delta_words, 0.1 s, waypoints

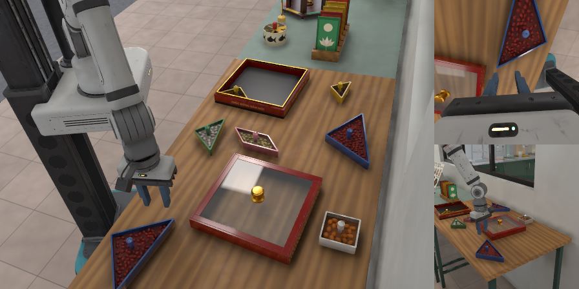R -197 651 557, 1 100 -1, -99 1 17, 36. Camera 741, -6 66 74, 100 9 0

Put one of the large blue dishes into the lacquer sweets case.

R left 55 down 3 near 67 cw 5
